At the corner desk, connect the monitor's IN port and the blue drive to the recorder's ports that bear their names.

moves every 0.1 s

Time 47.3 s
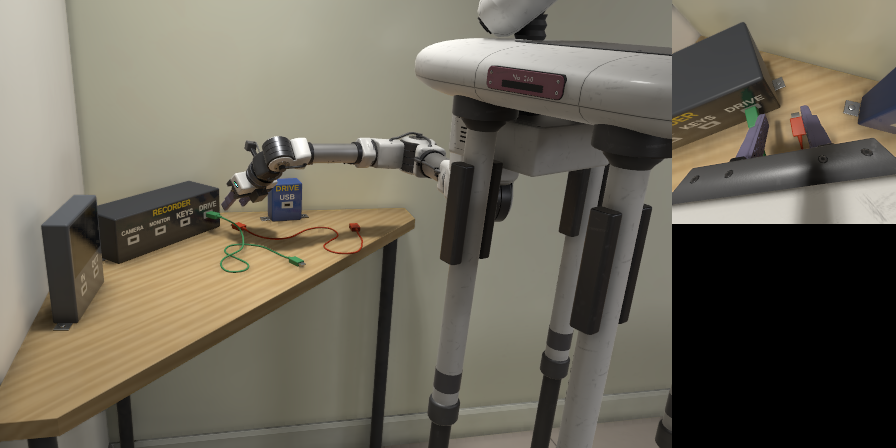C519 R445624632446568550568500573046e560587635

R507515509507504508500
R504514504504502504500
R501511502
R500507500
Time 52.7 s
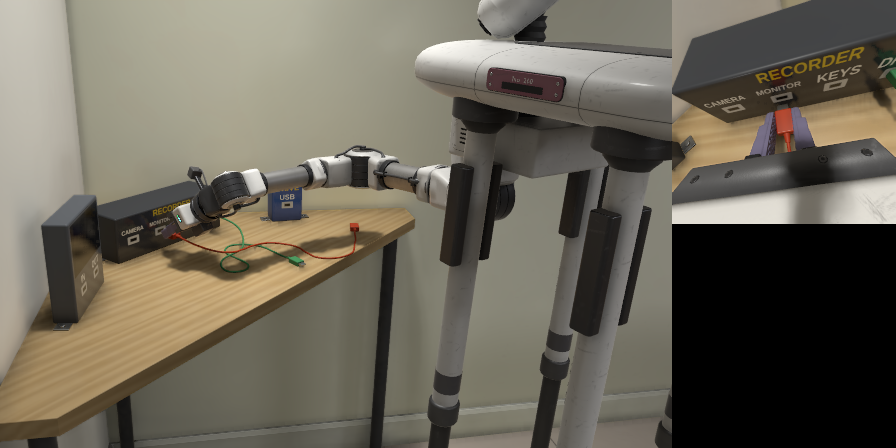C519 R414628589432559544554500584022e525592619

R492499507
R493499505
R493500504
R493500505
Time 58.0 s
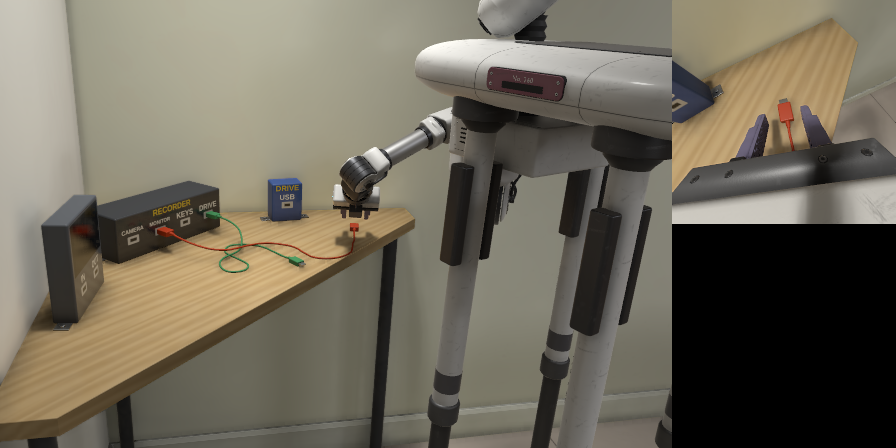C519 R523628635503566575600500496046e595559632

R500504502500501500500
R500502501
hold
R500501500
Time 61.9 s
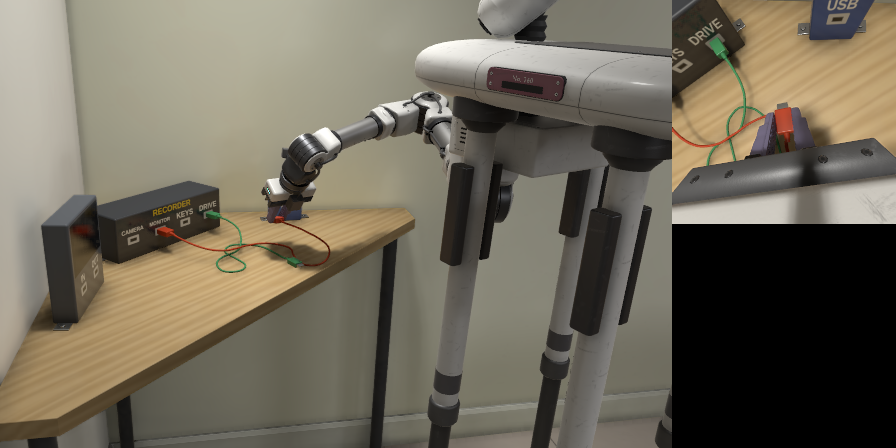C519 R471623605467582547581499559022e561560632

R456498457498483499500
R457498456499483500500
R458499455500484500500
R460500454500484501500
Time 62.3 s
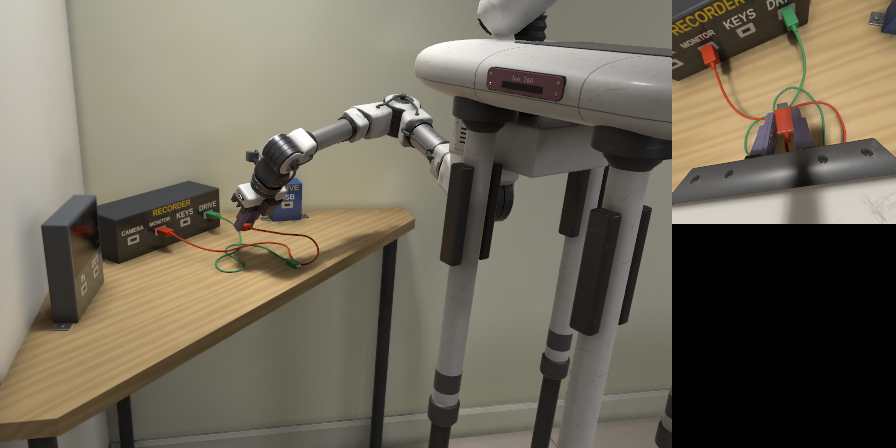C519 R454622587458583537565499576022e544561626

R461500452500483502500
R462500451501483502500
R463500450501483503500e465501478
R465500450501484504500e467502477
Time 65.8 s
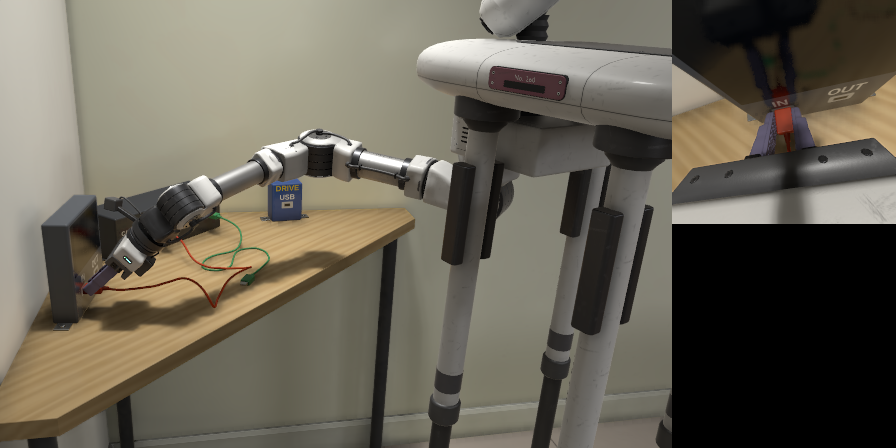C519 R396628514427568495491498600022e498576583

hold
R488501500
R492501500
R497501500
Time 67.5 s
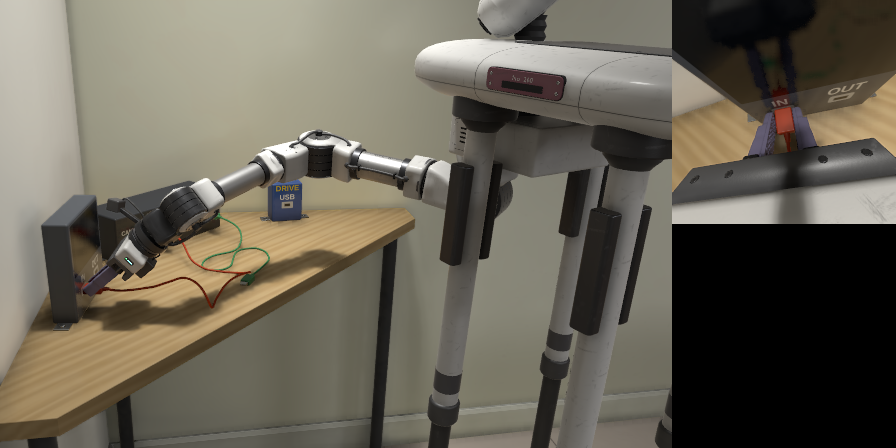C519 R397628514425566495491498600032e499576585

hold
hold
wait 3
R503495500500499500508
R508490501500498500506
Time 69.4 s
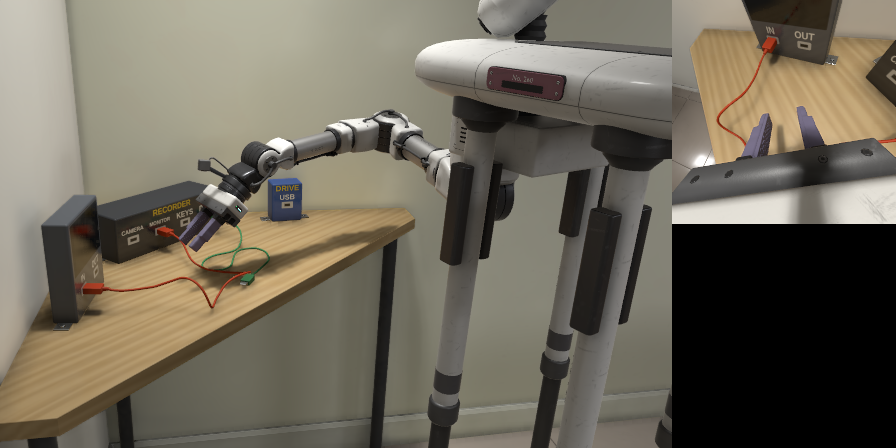C519 R437619548443568453435498576036e543572628

R546506534500483500500
R546507533501484499500
R547508533501484499497
R547509531500484499500
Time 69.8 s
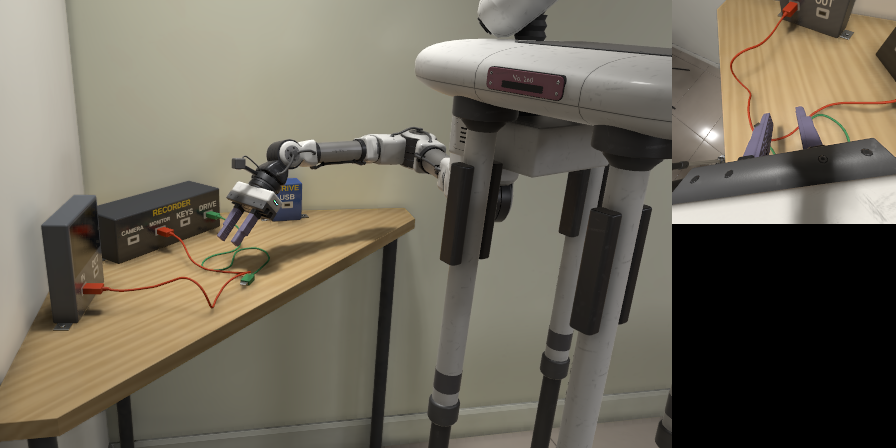C519 R455621561455569443420498560033e561584636

R542513526500485499500
R534516519500487500500
R520517509500490500500
R509516503500494499500
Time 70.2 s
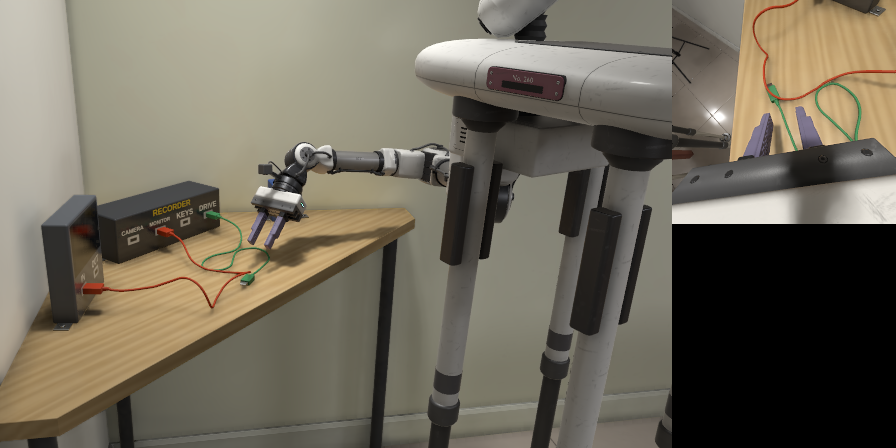C519 R468627569466569436411498545033e573594637

R502512499501496499500
R500508499
hold
R500502499
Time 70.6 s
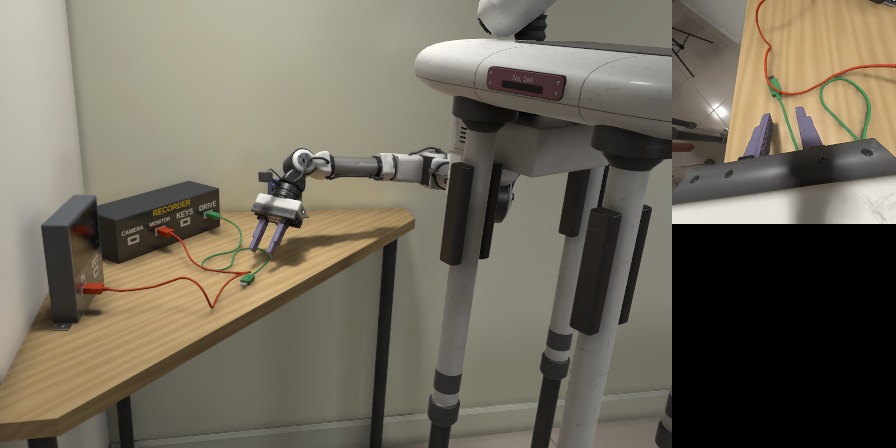C519 R469630569469569435409499542033e572596637

hold
hold
hold
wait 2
R498504498499499500500
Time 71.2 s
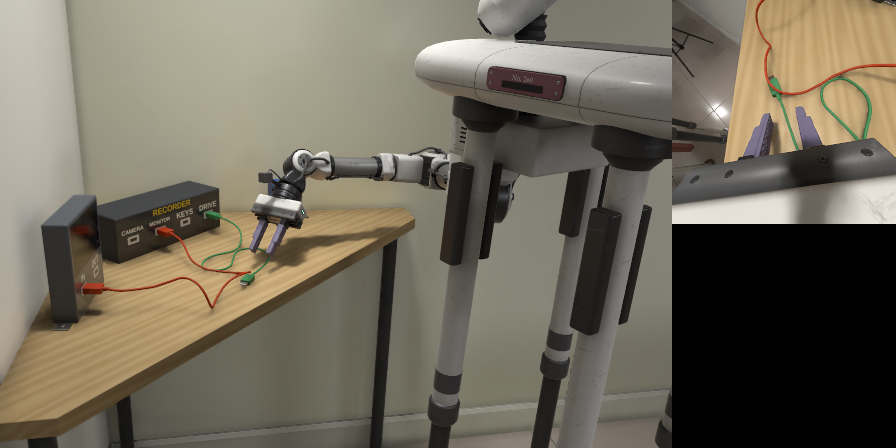C519 R469630568469569435409499542033e572596637

R497509495499498500500
R496515491499497500500
R496518489500496501500
R497516492
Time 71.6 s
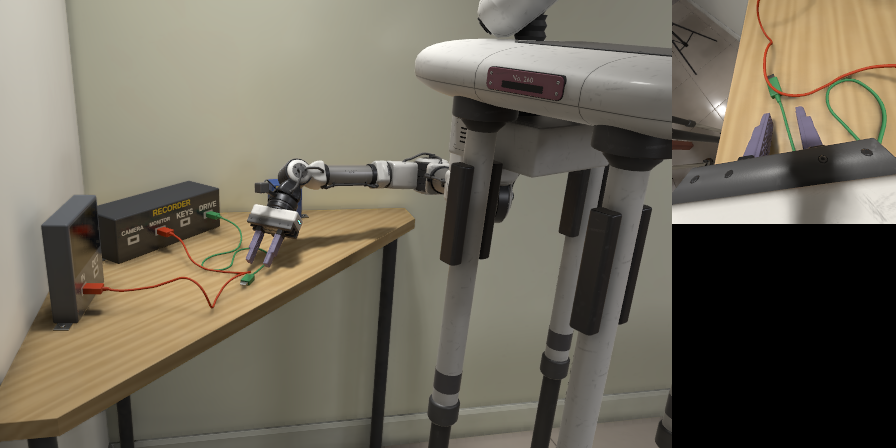C519 R468636565471568433408499538033e569599636

R498511495500499500467
R499506498
hold
R500501500
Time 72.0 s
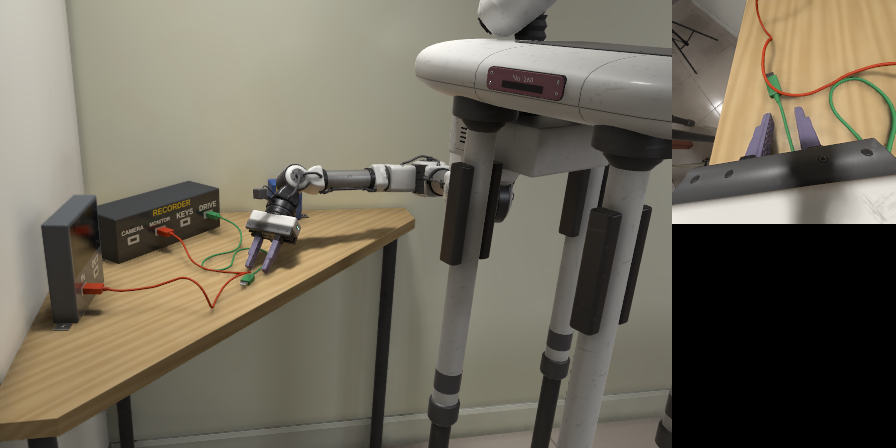C519 R467638564472568433407499538023e568601635

hold
hold
hold
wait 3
R502499504500503500500
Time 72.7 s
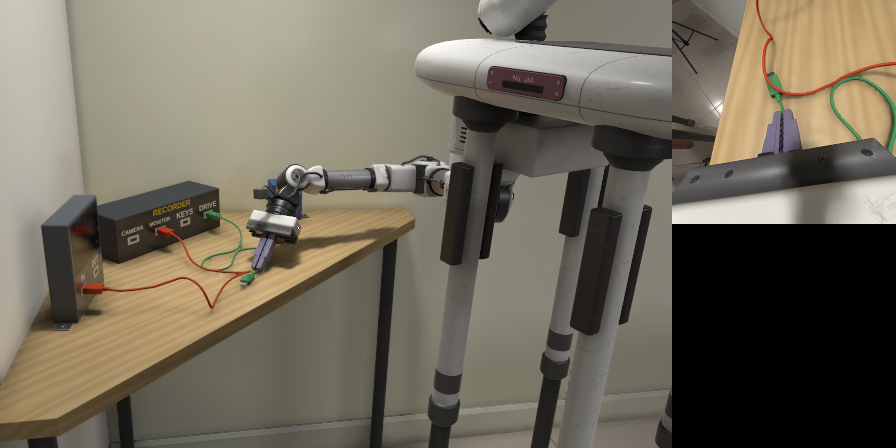C519 R468639564472568433407499538002e568601635

R507498508500506500500
R516497514500510500500
R523498519500514500500
R527499523500517500500
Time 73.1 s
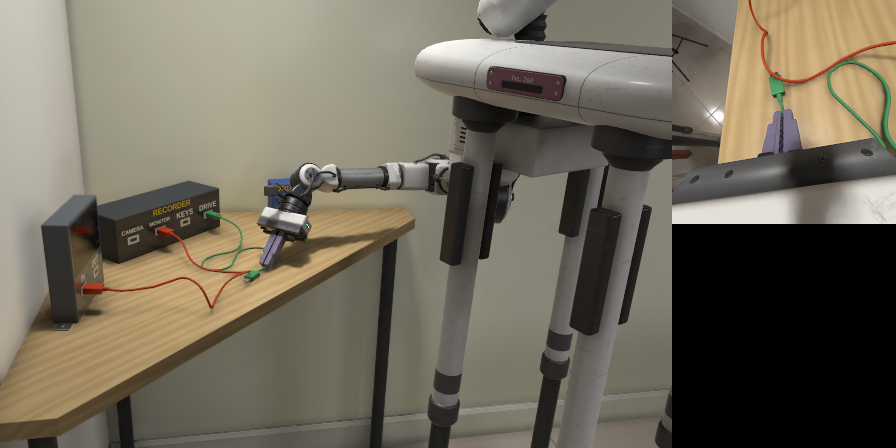C519 R473638569463568437413499549002e579599636

R527500523500517500500
R521500519500513500500
R514501512500508500540
R507501506500504500540
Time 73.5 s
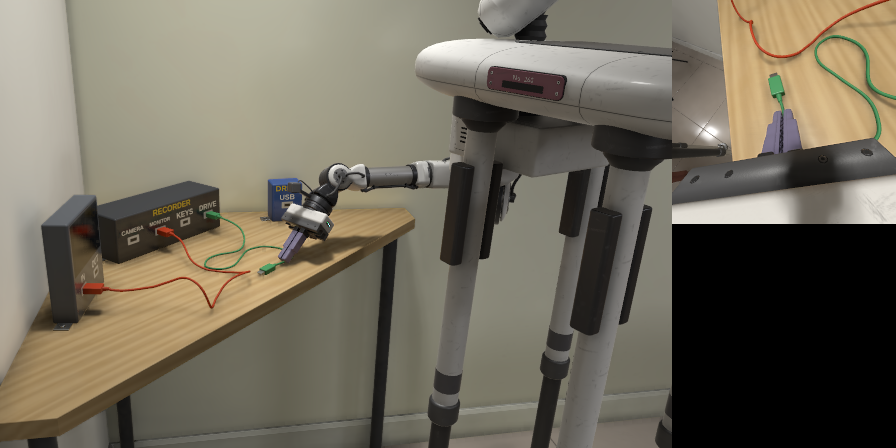C519 R481638577452568445424499565002e596597635

R503500502500502500540
R500500500500500500540
R500500500500500500540
R500500500500500500530
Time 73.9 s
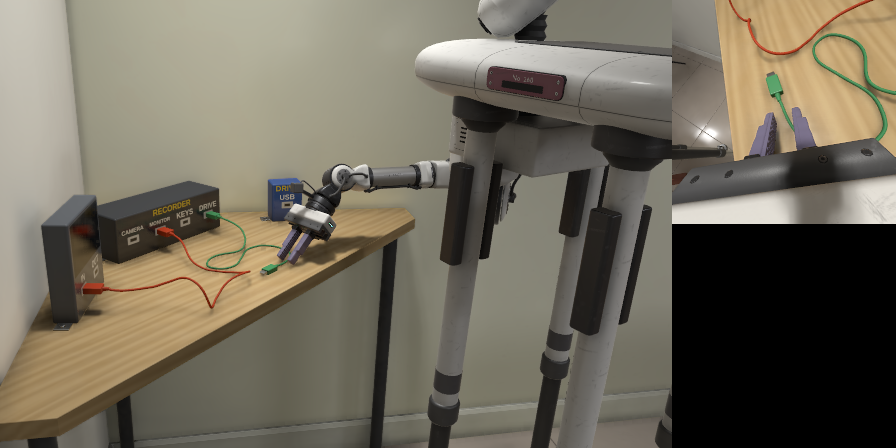C519 R482638577451568446425499566030e597597635

hold
hold
hold
hold
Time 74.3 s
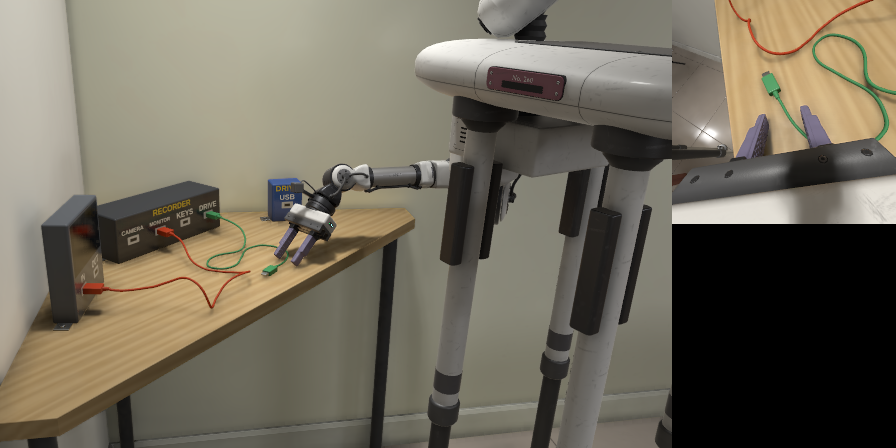C519 R482638577451568446425499566046e597597635

hold
hold
hold
hold
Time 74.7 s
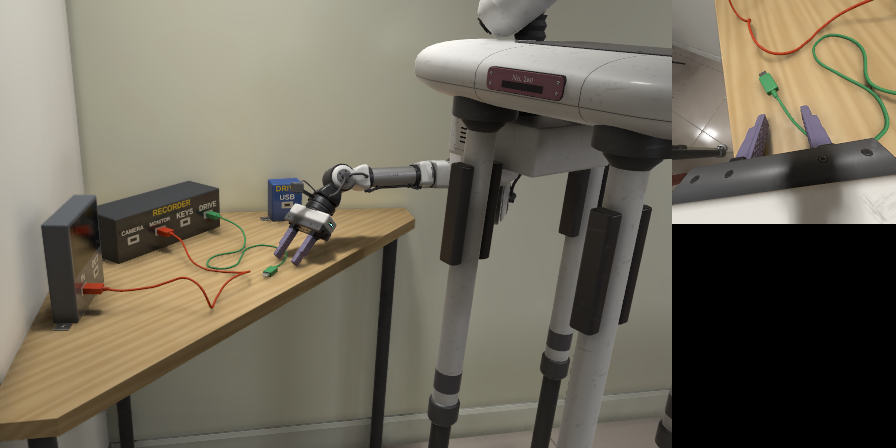C519 R482638577451568446425499566046e597597635

R497500496500496500500
R493499490500491500500
R489498484499485500500
R488498479499482500500
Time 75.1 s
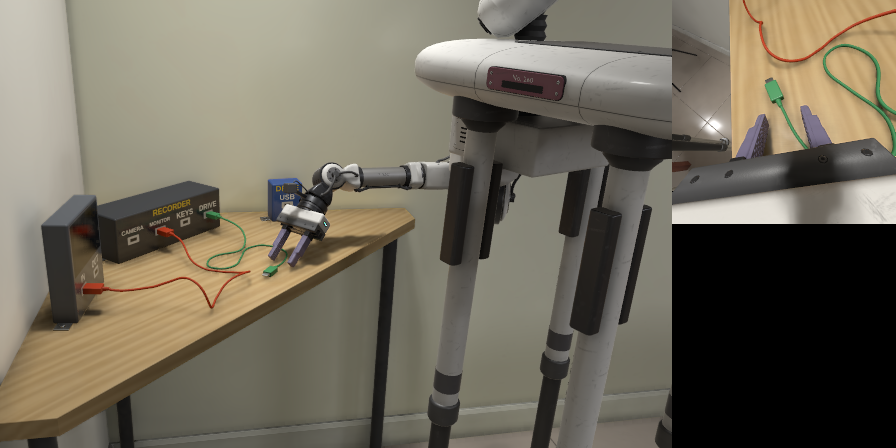C519 R479637573459568439416499555046e591598636

R488500476499483500500
R488502475499486500500
R490503479500491500500
R493503485500495500460
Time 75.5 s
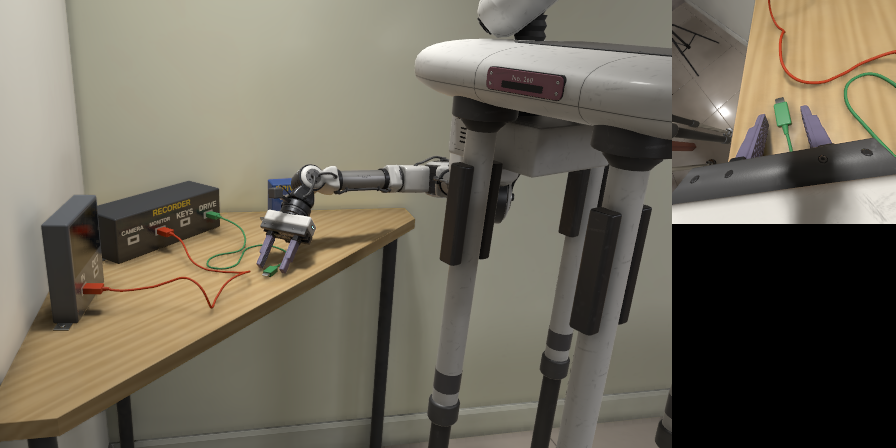C519 R475638564471568432408499539046e577601636

R497502492500499500460
R499501497500500500460
hold
R500500500500500500463
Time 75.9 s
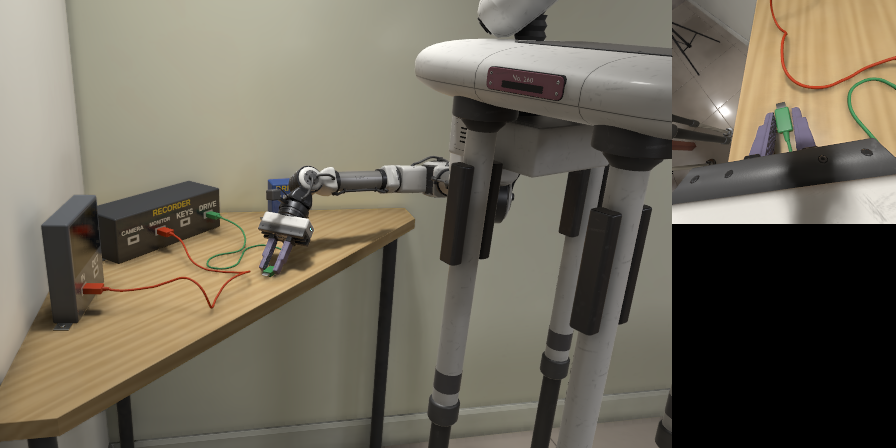C519 R474638562471568432408499539019e575601636

hold
hold
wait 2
R500494500500501500500
R500487502500503500500
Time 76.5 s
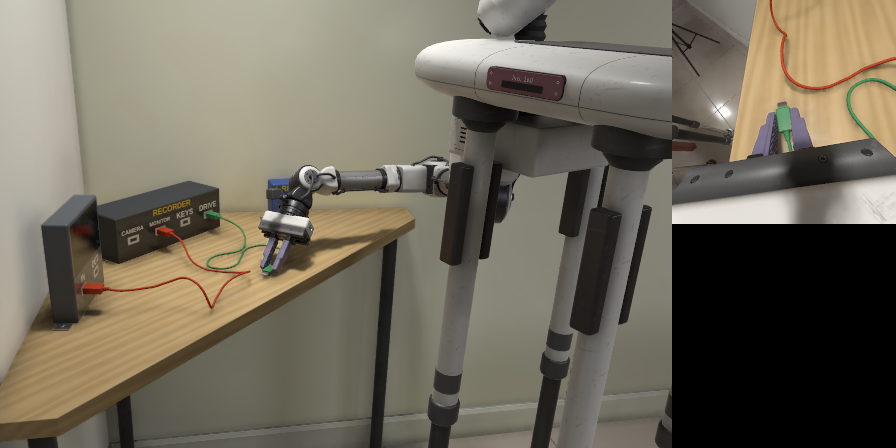C519 R474637562470567432408500540019e575601636

R500477506501508499500
R501472511502513499500
R501476515504516498500
R501484517505518497500
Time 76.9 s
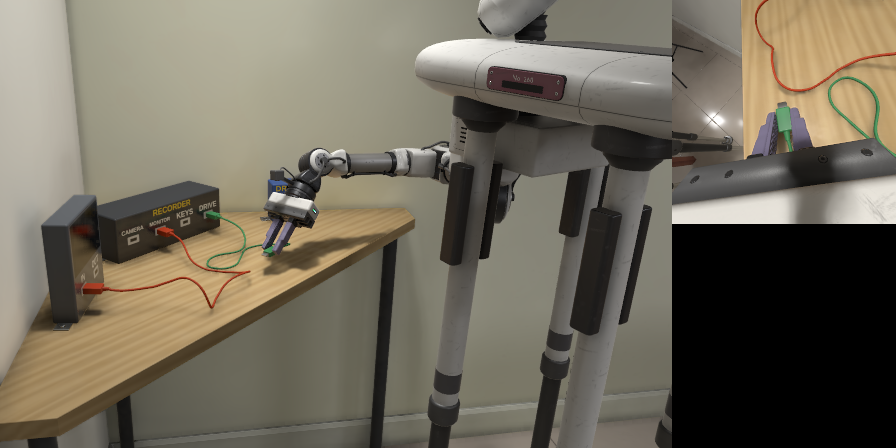C519 R474627567460571441417499555019e580592637

R500492519505519496500
R501495520505519496500
R501497521505519495500
R501498521504519495500
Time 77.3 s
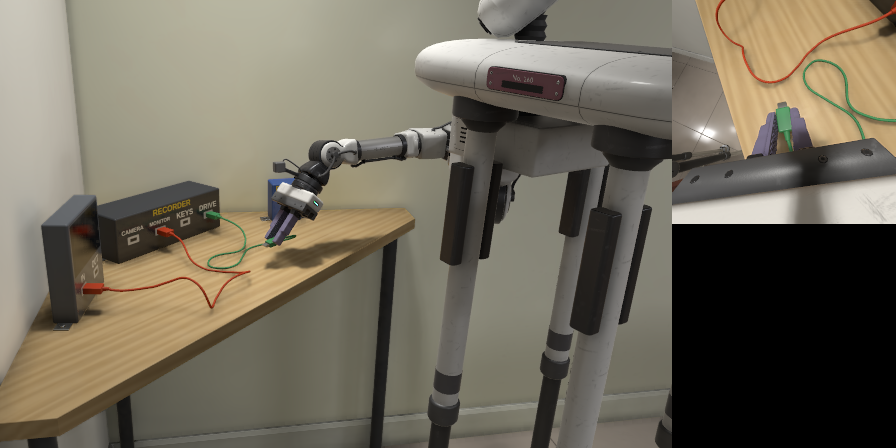C519 R475625575451577458434499575019e585578637

R501498521503519495500
R502498521503519496500
R502498521503519496500
R502499521502519496500
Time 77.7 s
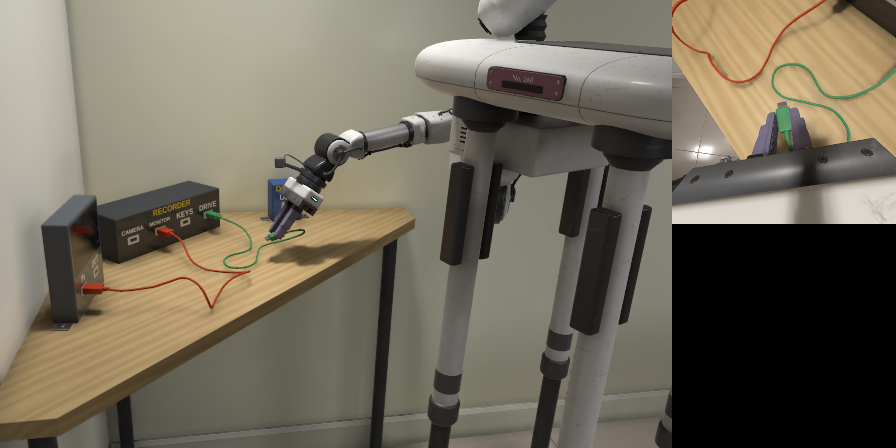C519 R475625584447581475456499590019e588566635

R502499521502519496500
R503499521501520497500
R503498521501520498500e504489496
R502498522501520498500e503501500
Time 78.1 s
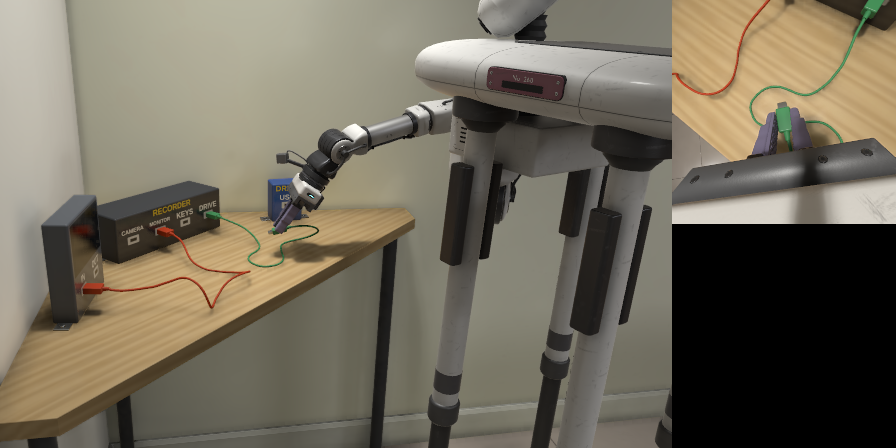C519 R476624592445583491482499598019e590558633

R502499522500520498500e501502500
R502499522500520499500
R503499522500520500500
R503499522501520501500
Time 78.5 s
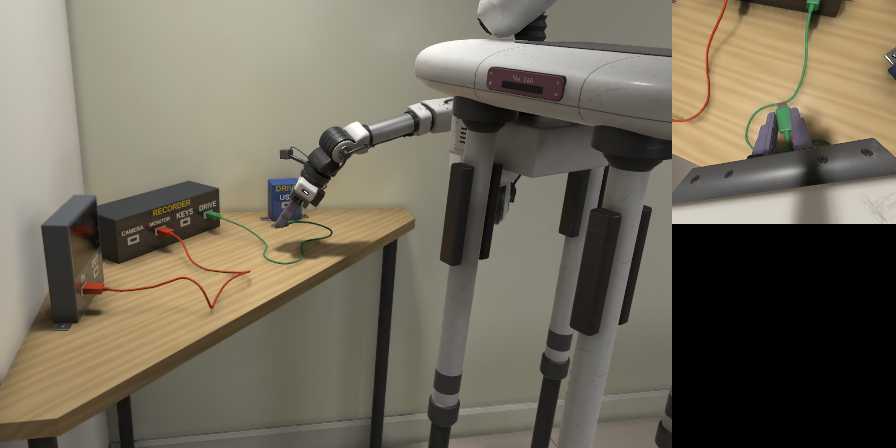C519 R477623601446584506510499600019e590557632

R503500521501520501500e501504502
R503500521501520501500e500514505
R503500521500520502500e499513504
R503500522501520502500
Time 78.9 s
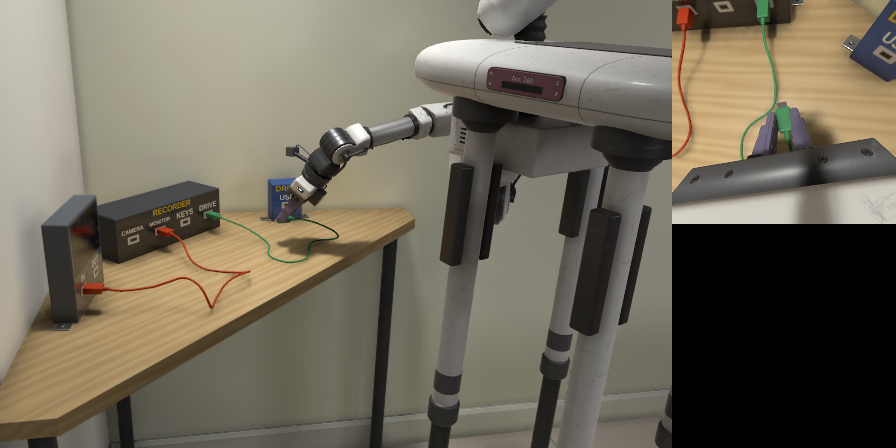C519 R478623610448583521536499593019e590560633

R504500521502520503500
R504500521502520503500
R504501521502519504500
R503501522503519504500
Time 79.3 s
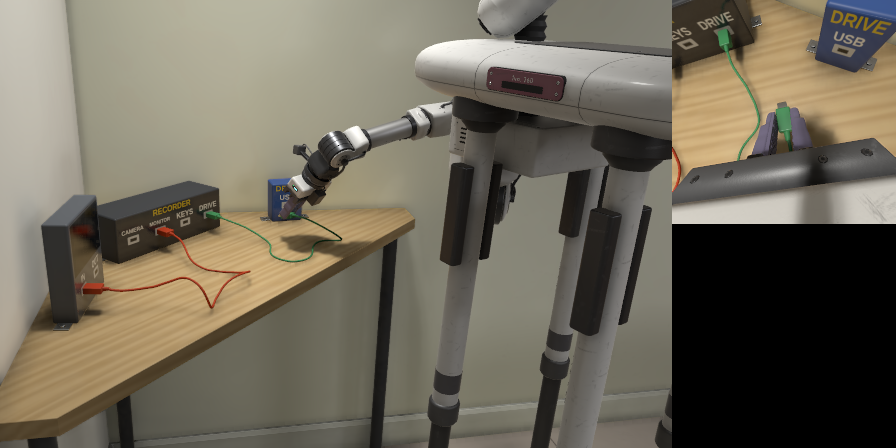C519 R480624618452579537560499580019e589560634

R504501521504519504500
R504501521504520504500
R504501521504519504500
R504501521505519504500
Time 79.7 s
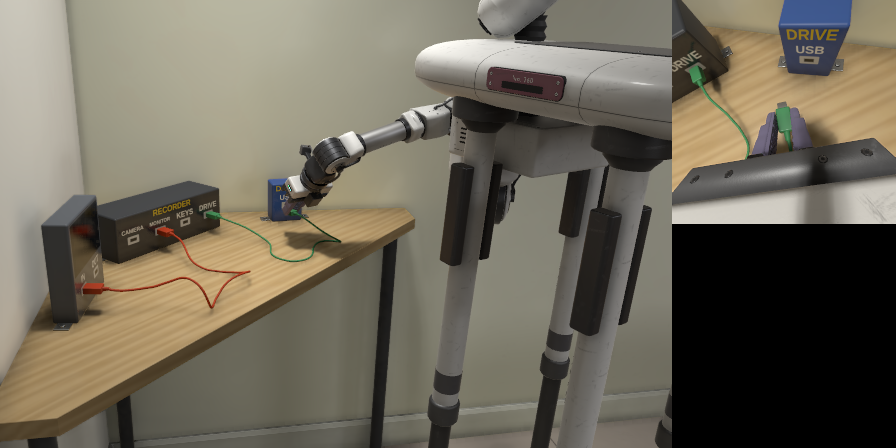C519 R481624627459574553579499561019e585560634

R504501521506519503500
R504502521506519503500
R502506524506518502500
R500509527505516502500
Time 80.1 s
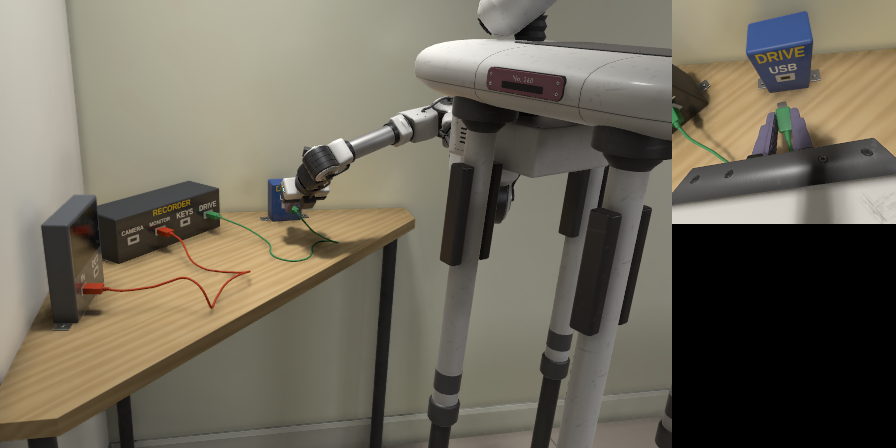C519 R482625636472568568592498539019e578562634

R497509524503511501500
R496506518
R497502511500501500500
R498501507
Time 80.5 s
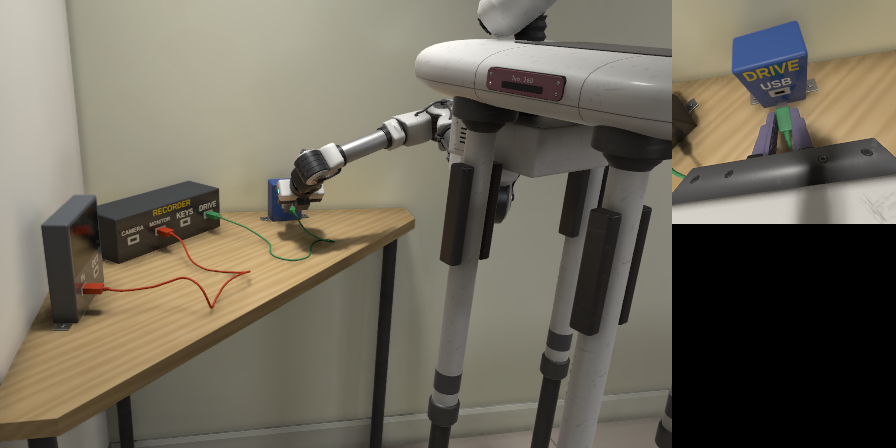C519 R481628642476566571595499533019e575564635

R499500504
R499500502
hold
hold
R500500500
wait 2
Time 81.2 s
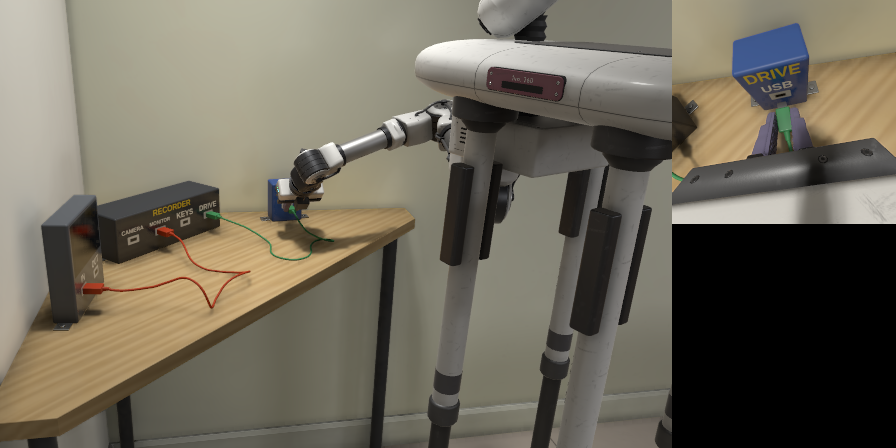C519 R481628643476566571594499533019e575564635

R499500504
R497500508499501501500
R497500510e499498499
R497500509e501499500
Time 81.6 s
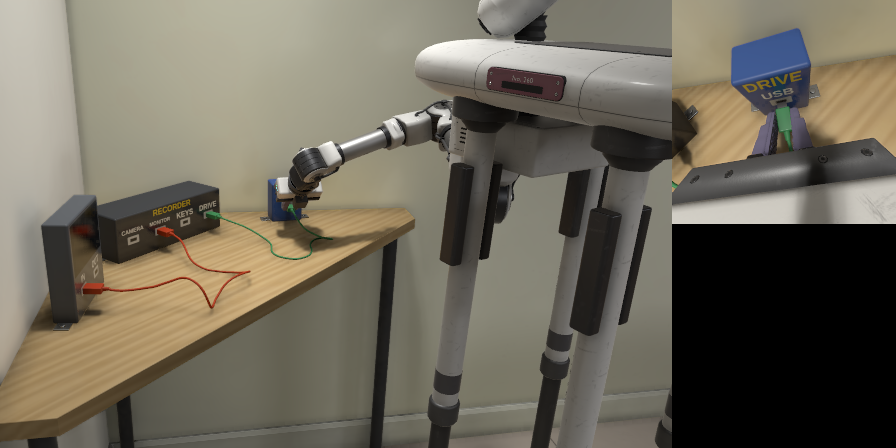C519 R480628646477567571595500532019e575564635

R497500508e500499500
R497500508
R497500511
R496501514
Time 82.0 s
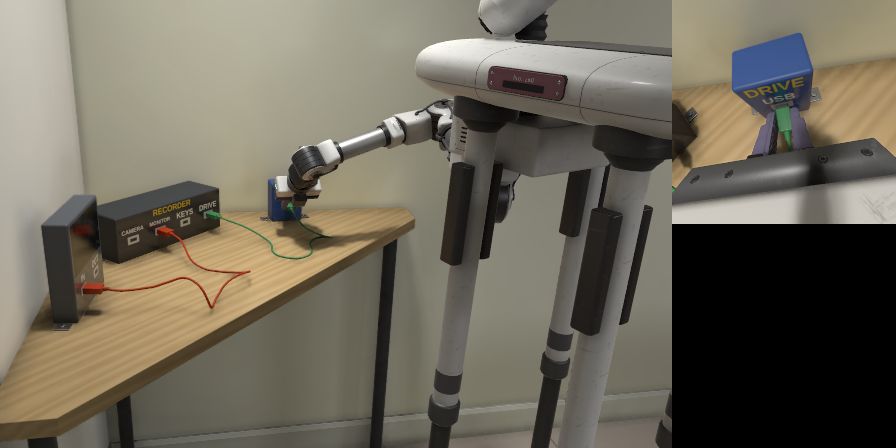C519 R479627648477568570595499532019e575564635

R495501517
R494501519
R494501517
R495501515
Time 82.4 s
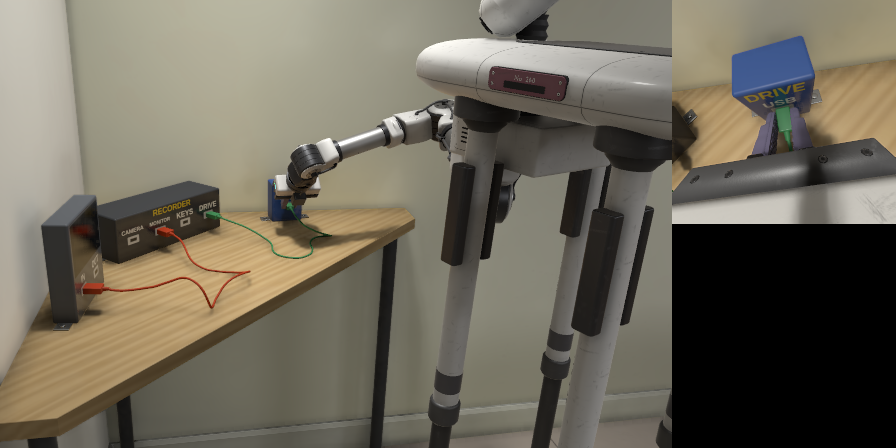C519 R479627649477569569595499532019e575564635

R496501512
R498501507
R499501503
R500501500
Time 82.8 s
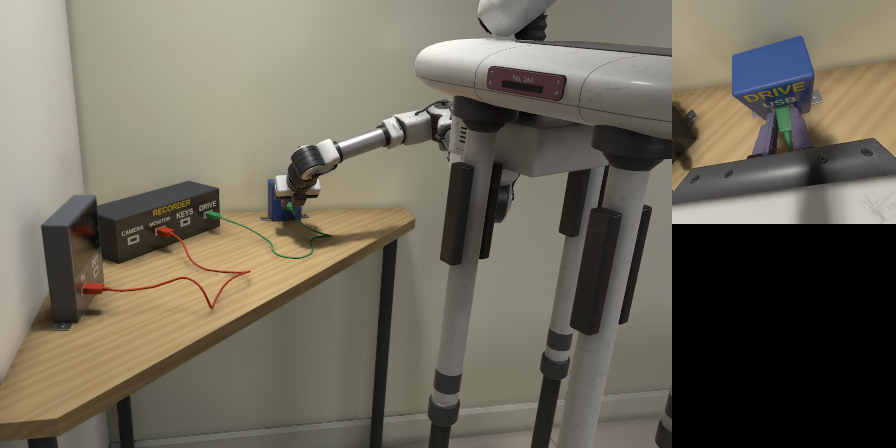C519 R479627649477568570595499532019e575564635

R501501500
hold
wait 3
R501500500500500500516
hold
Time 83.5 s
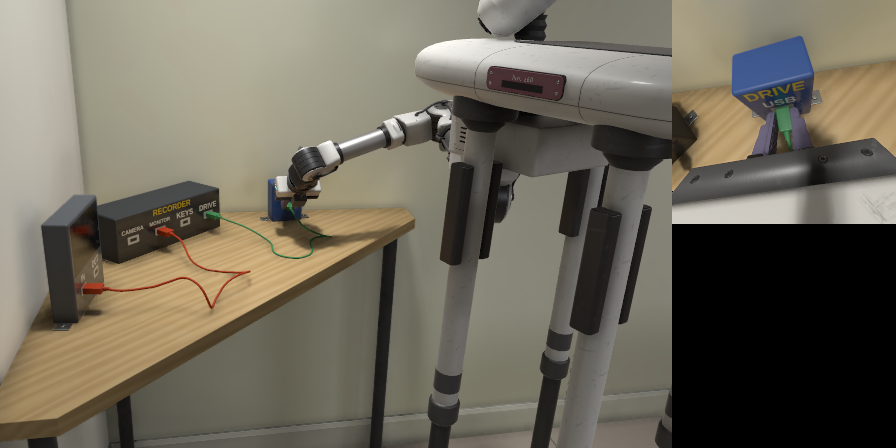C519 R479627649476567571595500532019e576564635

hold
hold
hold
R499500499
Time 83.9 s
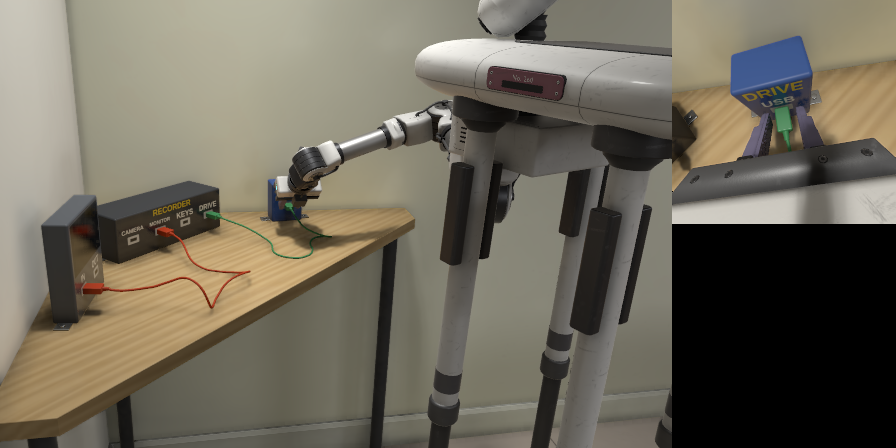C519 R479628649476567571595500532035e576564635

hold
hold
hold
R501496497500500500511
R503490493
